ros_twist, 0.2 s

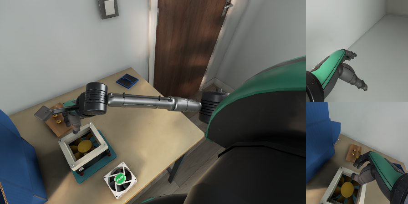R 458 -24 126, 1 33 -95, 100 2 2, 22, tips 15 28 124, 24 65 125, 7 65 125, -10 40 66, -21 39 59. L 406 436 742, 99 -7 15, -3 -96 -27, 96, tips 15 12 123, 21 -106 124, 4 -106 125, -13 -107 122, -28 -104 102. Base. Head -39 46. Camera 88 -51 567, 50 -44 -75, -63 -78 4

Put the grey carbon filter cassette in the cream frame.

right_twist: {linear: {x: -0.001, y: 0.000, z: 0.062}, angular: {x: 0.00, y: 0.00, z: 0.00}}
right_gripper: {position: 0.023}
right_thumb: {thumb_x: 0.000, thumb_y: 0.000, thumb_z: 0.000}
right_index: {index_x: 0.000, index_y: 0.000, index_z: 0.000}
right_middle: {middle_x: 0.000, middle_y: 0.000, middle_z: 0.000}
right_ring: {ring_x: 0.000, ring_y: 0.000, ring_z: 0.000}
right_little: {little_x: 0.000, little_y: 0.000, little_z: 0.000}
left_twist: {linear: {x: 0.000, y: 0.000, z: 0.000}, angular: {x: 0.00, y: 0.00, z: 0.00}}
left_gripper: {position: 0.096}
left_thumb: {thumb_x: 0.000, thumb_y: 0.000, thumb_z: 0.000}
left_index: {index_x: 0.000, index_y: 0.000, index_z: 0.000}
left_middle: {middle_x: 0.000, middle_y: 0.000, middle_z: 0.000}
left_ring: {ring_x: 0.000, ring_y: 0.000, ring_z: 0.000}
left_little: {little_x: 0.000, little_y: 0.000, little_z: 0.000}
cmd_vel: {linear: {x: 0.000, y: 0.000}, angular: {z: 0.00}}
head: {pan: 0.00, tilt: 0.00}
